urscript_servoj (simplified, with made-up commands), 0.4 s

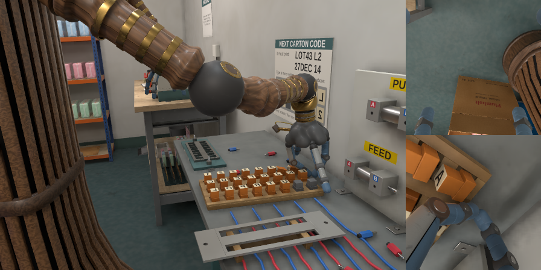R joints 11 51 -76 68 43 -82 54, 745 44 845, 13 0 -99, 99 -1 13, 0, tips 0 -3 174, 146 0 158, 0 14 179, -145 0 158. L joints 107 119 -142 115 106 -34 143, 211 744 1022, 0 0 -100, 93 -38 0, 195, tips 0 110 179, 110 0 179, 0 -110 179, -110 0 179. Torso joints 476. Base. Camera 413 -862 1271, -1 96 -30, 100 -1 -5
right: servoj([0.1903, 0.8897, -1.3241, 1.1850, 0.7498, -1.4318, 0.9474])
right: rq_move(255)
right: set_thumb([0.000, -0.003, 0.174])
right: set_index([0.146, 0.000, 0.158])
right: set_middle([0.000, 0.014, 0.179])
right: set_ring([-0.145, 0.000, 0.158])
left: servoj([1.8659, 2.0794, -2.4786, 1.9992, 1.8498, -0.5930, 2.4894])
left: rq_move(0)
left: set_thumb([0.000, 0.110, 0.179])
left: set_index([0.110, 0.000, 0.179])
left: set_middle([0.000, -0.110, 0.179])
left: set_ring([-0.110, 0.000, 0.179])
set_torso([0.476])
set_base([0.000, 0.000, 0.0000])

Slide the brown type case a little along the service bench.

right: servoj([0.2030, 0.8814, -1.3263, 1.2246, 0.7459, -1.4611, 0.9613])
right: rq_move(227)
right: set_thumb([0.000, -0.029, 0.186])
right: set_middle([0.000, 0.013, 0.179])
right: set_ring([-0.147, 0.000, 0.158])
set_base([0.000, 0.000, 0.0004])
